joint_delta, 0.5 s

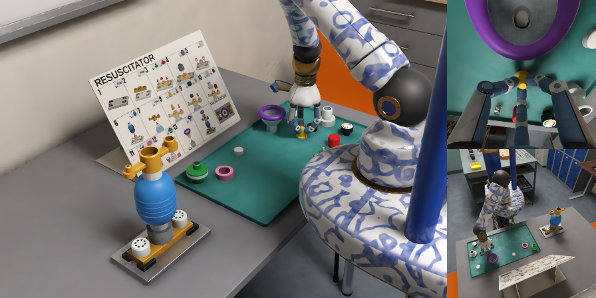R joints 6 52 -36 109 53 36 32, 421 -248 34, 1 0 -100, -31 -95 0, 12, tips 0 -13 146, 15 8 146, -10 6 146. Torso joints 521. Base. Camera -248 896 833, 54 -64 -55, -78 -63 -3

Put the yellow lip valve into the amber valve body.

R479468473509472525522488t500515492i481489488m520488487 B500500500
